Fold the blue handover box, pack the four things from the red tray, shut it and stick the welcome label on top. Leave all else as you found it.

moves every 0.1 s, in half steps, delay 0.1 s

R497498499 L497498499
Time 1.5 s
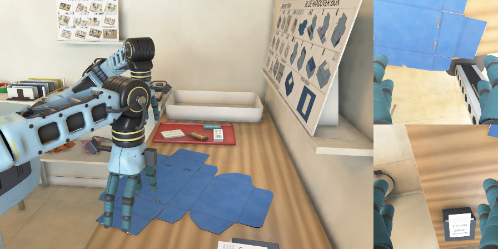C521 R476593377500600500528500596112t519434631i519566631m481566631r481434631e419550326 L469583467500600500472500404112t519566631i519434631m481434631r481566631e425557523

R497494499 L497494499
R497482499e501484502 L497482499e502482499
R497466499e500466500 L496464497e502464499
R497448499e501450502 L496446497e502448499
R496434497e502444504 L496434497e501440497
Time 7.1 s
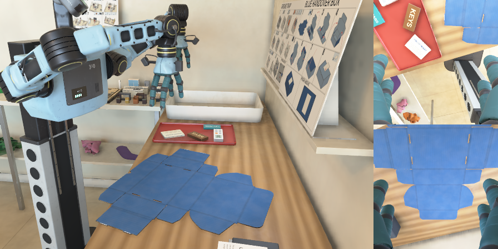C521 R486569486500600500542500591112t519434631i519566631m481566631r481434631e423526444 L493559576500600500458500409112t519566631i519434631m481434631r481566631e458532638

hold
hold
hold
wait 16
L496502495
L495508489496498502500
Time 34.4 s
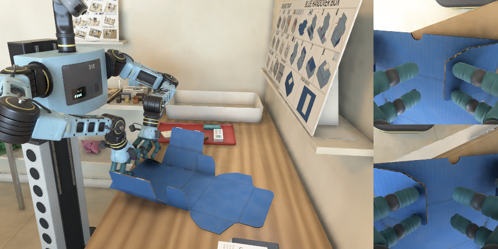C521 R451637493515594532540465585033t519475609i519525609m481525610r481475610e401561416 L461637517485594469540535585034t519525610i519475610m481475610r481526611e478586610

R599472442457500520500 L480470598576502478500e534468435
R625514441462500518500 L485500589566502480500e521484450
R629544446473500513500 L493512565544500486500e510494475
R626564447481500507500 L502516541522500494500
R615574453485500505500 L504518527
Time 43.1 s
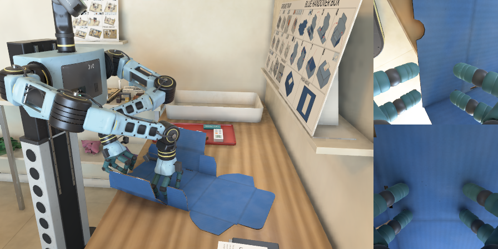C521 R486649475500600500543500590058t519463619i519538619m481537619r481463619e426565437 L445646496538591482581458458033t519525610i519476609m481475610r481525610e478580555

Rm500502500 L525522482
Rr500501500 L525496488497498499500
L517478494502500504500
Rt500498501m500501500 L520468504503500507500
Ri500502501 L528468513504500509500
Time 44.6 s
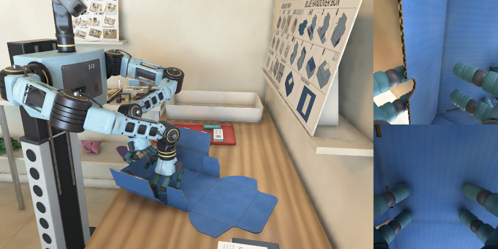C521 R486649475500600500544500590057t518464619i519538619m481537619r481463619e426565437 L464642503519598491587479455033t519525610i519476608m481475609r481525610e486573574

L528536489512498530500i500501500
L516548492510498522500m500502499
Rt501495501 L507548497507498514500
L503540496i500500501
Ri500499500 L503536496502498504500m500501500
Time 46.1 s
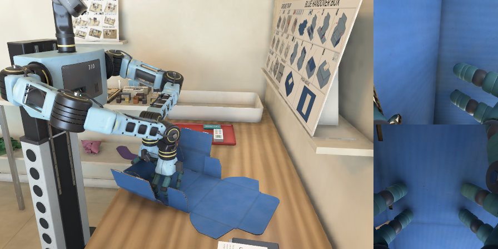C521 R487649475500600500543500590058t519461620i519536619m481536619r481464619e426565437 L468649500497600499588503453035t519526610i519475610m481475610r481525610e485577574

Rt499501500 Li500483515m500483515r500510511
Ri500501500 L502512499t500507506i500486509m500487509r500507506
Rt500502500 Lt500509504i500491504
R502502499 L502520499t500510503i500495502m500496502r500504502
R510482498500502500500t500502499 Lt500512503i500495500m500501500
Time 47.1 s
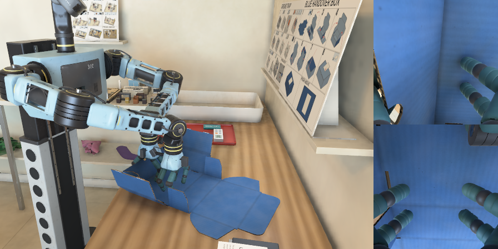C521 R494644474500600500547500588057t519464619i519537619m481536619r481463619e429565442 L468648500498600500588501453065t519536625i519454630m481453630r481540625e485576573

R551530496
R524536500 Lm500510501r500495499
R506528499 Lt500501500i500505500m500508501r500498500
R502516499 Li500502500m500506501r500501500
Lt500502501i500500501m500505501r500502501
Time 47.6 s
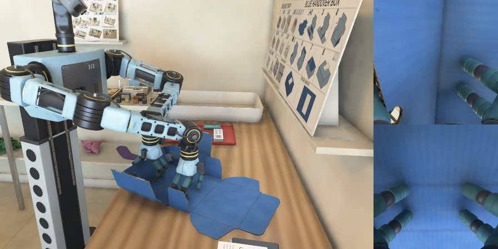C521 R504648473499600500551500586057t519464618i519537619m481536619r481463619e434571454 L468648500496600500588504453058t519536622i519461629m481453630r481534623e485577573

Li500499501m500504501r500503501
Lm500503501
Lt500503501i500498501m500502501r500503501
Rr500501500 L503516501i500497500r500504501
Rm500501500 L502510499
R499504498 L505506497
L510502493501500497500
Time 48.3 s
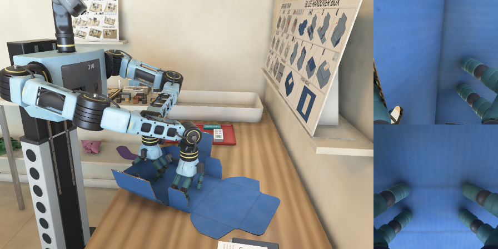C521 R504649473500600500551500586056t519464618i519536619m481536619r481463619e434571454 L468648500496600500588503453060t519536623i519460629m481453630r481535623e485577573

L517500490501502497500
R497504499500500500500 L523500487502504495500r500502500
L524502486t500503503i500500497m500508494r500503502
L524506486503502496500i500500496m500508493
L524510489503502496500t500502502i500501496m500508492
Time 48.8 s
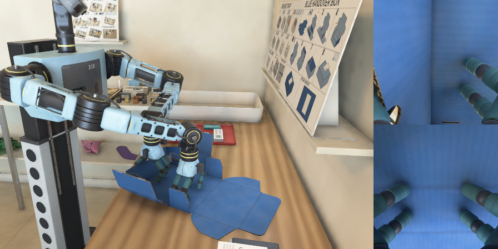C521 R505649473500600500551500586057t519464618i519537619m481537619r481464619e434571454 L471647498499600500587501451065t519539624i519458628m481454630r481539624e485576571

L518516491i500501497m500506494
L513518494
Rr500499500
Li500501500m500501500
Ri500499500 Lm500499502r500502500
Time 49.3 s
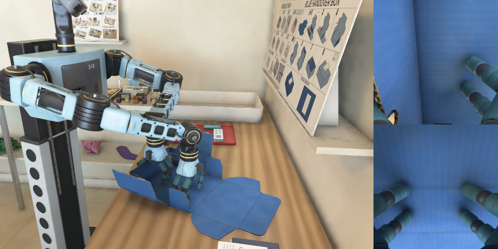C521 R504649473500600500551500586057t519464618i519537619m481537619r481464619e434571454 L474647496500600501586500449066t519541626i519459624m481462621r481540626e485576569

Li500501501
Lm500498503
L501514502i500501502m500499503r500503500
L501516502m500499503
R498500501m500499500 L501520502
R500488500 L501522502i500500501m500500502
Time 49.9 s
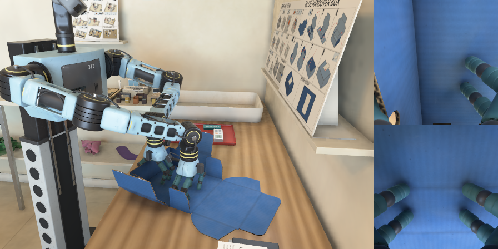C521 R504649473500600500551500586057t519464618i519537619m481537619r481464619e434571454 L474648496501600501586500449066t519541626i519459625m481459625r481540625e485576569

R503466496e505476496 L501524502t499499500m500500501r500503501
R507434492 L501524502
R509406487 Lr500504501
R504390476497500499500
R495388461491500500500
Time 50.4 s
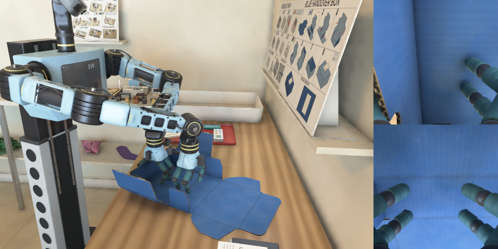C521 R505640472500600500551500586056t519464618i519536619m481536619r481463619e434565452 L474648496501600500586499450066t518541626i519459626m481459627r481540625e485576569

R474410431477498498500e474434446 Le496512495
R457442405465498497500e463440436 Lm500500499
R446488395464498495500e457458432
R450526404472498498500 Lr500505501
R465554435482500500500 Li500499500r500505502
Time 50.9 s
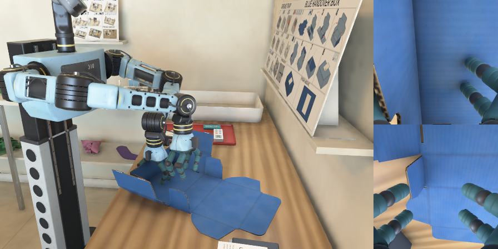C521 R499623457504598483551513585056t519464618i519536619m481536619r481463619e428552439 L474648496502600500586498450066t518541625i519459626m481459626r481540625e485576570

R482564466492500502500 Lt500499501m500501500
R495548489
Li500500499r500506502
Lt501499500
hold
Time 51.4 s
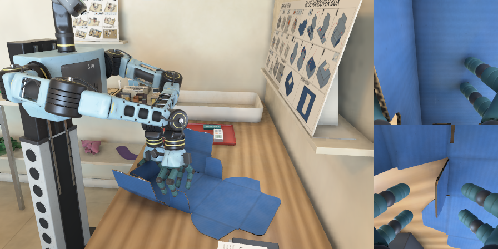C521 R495633449504597476550519584056t519464618i519536619m481536619r481463619e426555436 L474648496502600500586498450066t518541626i519458626m481459626r481540626e485576570

R502502499 Lr500507502
hold
Rt500506507i500495504m500495504r500505504
hold
Rt499506506 Lr500508501
Rt499507505i500495503m500495503r500505503
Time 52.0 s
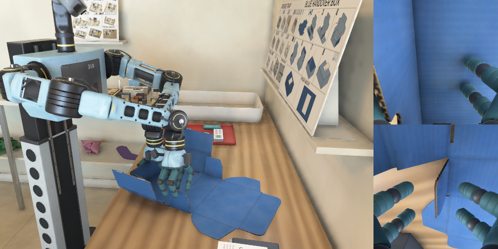C521 R495633449504597476550519584048t519468624i519533622m481533622r481467622e426556436 L474648496502600499586498450066t519541626i519459625m481459626r481540626e485576570

Rt500504505i500495503m500495503r500505503
Rt500501505i500495503m500495503r500505503 Lt499500501i500500501r500509502
Ri500495503m500495503r500505503
Ri500495503m500495503r500505503
Ri500495503m500494503r500505503
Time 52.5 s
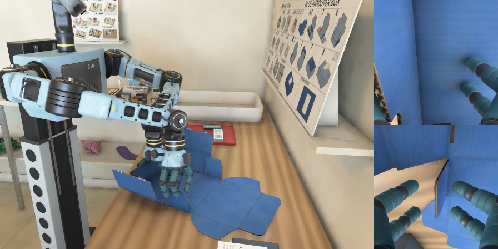C521 R495633449504597476550519584039t519472631i519527626m481526626r481473626e426556436 L474648496502600499586498450066t519541626i519459626m481459626r481540626e485576570

Ri500498502m500494502r500506502 Lm500499500
Ri500501502m500494502r500506502 Lr500509501
Ri500503502m500494502r500506502 Lr500510501
Ri500504502m500494501r500506501 Lt500499500
Ri500503502m500492500r500508500
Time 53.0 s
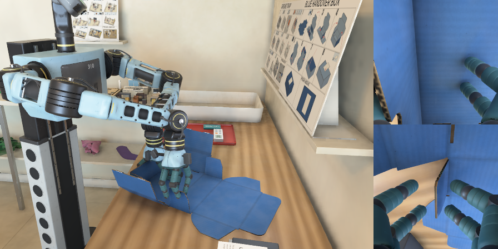C521 R495633449504597476550519584038t519471631i519525629m481519629r481480629e426556436 L474648496503600499586497450066t518541626i519459626m481459626r481540626e485576570

Rm500491499r500509499
Ri500501501m500491499r500509499 Li500501499
R502502499m500491498r500509498 Lm500501500
R504504498m500491498r500509498 Lr500511501
Rm500490497r500509498
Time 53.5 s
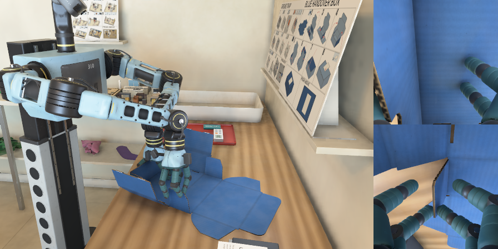C521 R495633449504597476550519584040t519471631i519528631m481508629r481491629e426556436 L474648496502600499586497450065t518541626i519460625m481459626r481540626e485576570

Rm500490497r500509498
Rm500489496r500510497 Lt500499500i500499500
Rm500488494r500512495
Rm500487493r500514493
Rm500487493 Lr500511501
R502500508 Li500499501
R500496518
R490488527
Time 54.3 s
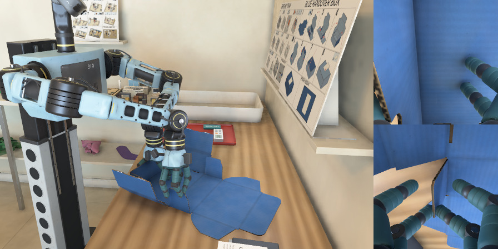C521 R495633449504597476550519584040t519471631i519528631m481506629r481492630e426556436 L474648496502600499586498450067t519542626i519459625m481459626r481541626e485576570

R480484527502500499500
R468482526
R461484525 Li500501500
R457488527503500501500 Lt500499500
R457494527e483486482
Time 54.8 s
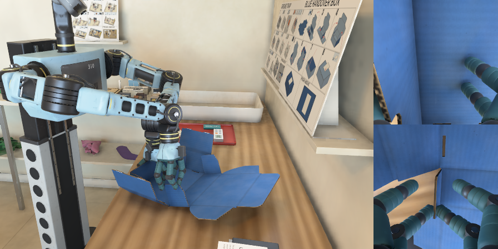C521 R490629455505597476551518584040t519471631i519528631m481506629r481492629e424553434 L474648496502600499586498449067t519541626i519458626m481459626r481542625e485576570

R456500525504500500500e483488482
R456504523e483488484
R456510523 Lr500510502
R455516521503500501500
R457522520 Li500501500
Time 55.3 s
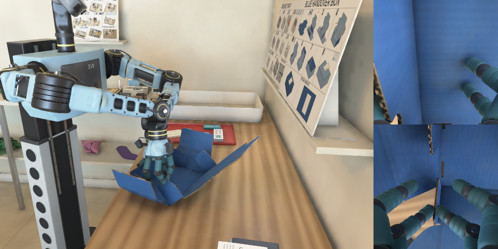C521 R481629461506597478551516585040t518471631i519528631m481506629r481492629e420551430 L474648496502600499586498449066t519541625i519459626m481459626r481542626e485576570

R458528518503500501500 Lt500499501m500500501
R462532518 Li500501499
R466536516503500501500
R476530511
hold
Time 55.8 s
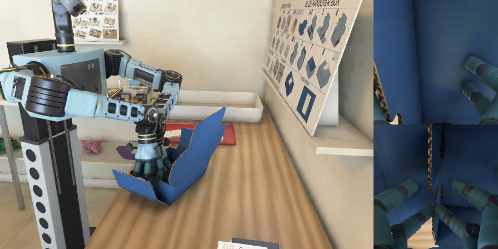C521 R473634465507597479551515585040t519471631i519528631m481505628r481492629e418552428 L474648496502600499586497449065t519541626i519460625m481459626r481542626e485576570

Lm500499499r500509501
hold
hold
R498508501503500501500
R495514503504500500500 Li500499500r500508501
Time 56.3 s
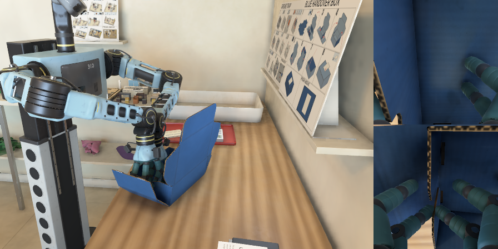C521 R471636465507598479551515585040t519471631i519528631m481505628r481492629e418553427 L474648496503600499586497449065t519541626i519460625m481458626r481542626e485576570

R493518503505500497500
R493518503505500497500 Li500499501m500501500
R495514503
Lt500498500
hold
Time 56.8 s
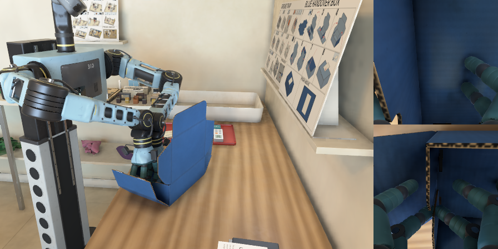C521 R470638466509598482551512585040t518471631i519528631m481505628r481492629e417554426 L474648496503600499586497449066t519541626i519459626m481458625r481542626e485576570

Lr500507501
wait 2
Rt500502500i500499500m500496498
Rt500513501i500494502m500492496 Li500501500
Rt500516499i500492500m500488494 Lt499499500m500501501
Rt500517498i500491500
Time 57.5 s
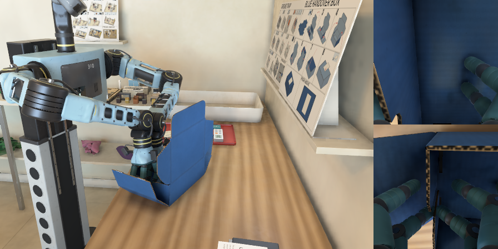C521 R470638467508598482551511585032t519478632i519526632m481507629r481492629e417554426 L474648496503600499586497449066t519541626i519458626m481459625r481542626e485576570

Rt500518496i500489499m500487493
Rt500514497i500490499m500487493 Lt500499500
Ri500490499 Lr500506501
Ri500490498m500487493
Li500501499
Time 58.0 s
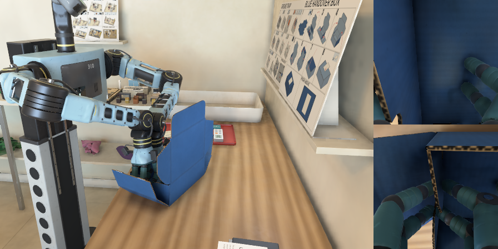C521 R470638467508598482551511585000t518498629i519514631m481506628r481492629e417554426 L474648496502600499586497449066t518541626i519459626m481459626r481542626e485576570

Lr500506502
Rt500505497m500491497 Lt501500500i500500499m500500499
Rt500508495m500489496
Rt500510493
Rt500511492m500488494
Rt500512492m500487493
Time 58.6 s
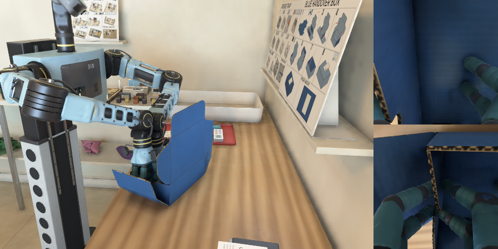C521 R470638467508598482551511585000t518498628i519513632m481506629r481492629e416554426 L474648496502600499586497450065t519541625i519459625m481459625r481542626e485576570

Rt500513492 Li500500501r500505502
L502520504t500498497i500500501r500500497
L501492506t500487486i500501500r500487487
L498456510t500491497i500509499m500509499r500491500
L498406514t500498503e515456517
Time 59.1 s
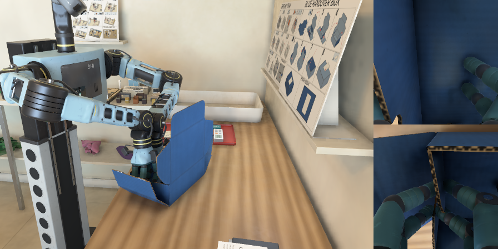C521 R470638466508598482551511585000t518501626i519515632m481505628r481492629e416554426 L474648496502600500586499449062t519537622i519459626m481459625r481540623e485576570

L495370522501496502500t500501501i500511492m500512492r500495499e519438526
L516366543503476505500t500499497i500508492r500494495e520438546
L544380565504448509500t500499493i500504489m500499493r500500493e516450567
L566392584504428514500t500497494i500499494m500499494r500501494e511458585
L577400592504418514500t500497494i500500494m500501494r500499494e505462590
